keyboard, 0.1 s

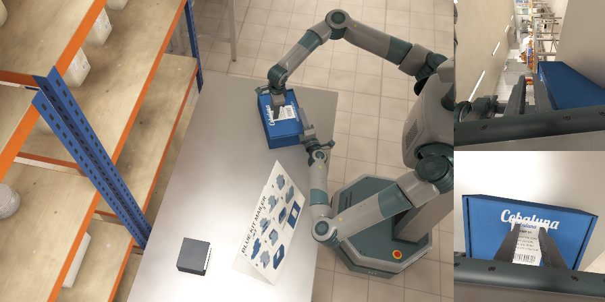R 150 1527 1121, 0 100 0, -18 0 98, 40. L 270 1509 1106, -18 0 98, 16 99 3, 15. Base. Camera 1626, -4 86 51, 100 5 0

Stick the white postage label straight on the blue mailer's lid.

R> d12 r3 w2 L> d4 r8 s20 z7
